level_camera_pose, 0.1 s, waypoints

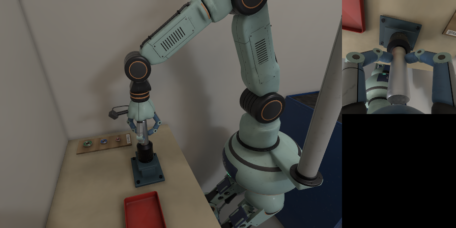R -96 406 532, 0 100 0, 3 0 100, 24, tips 0 -21 132, 17 11 132, -18 10 131. Base. Camera 570, 0 51 86, 100 0 0
R476601383500600500503500600024t500500500i500500500m500500500 B500500500

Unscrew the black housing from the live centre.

R476601383500600500436500577010t500511493i487491491m513493491 B499500500
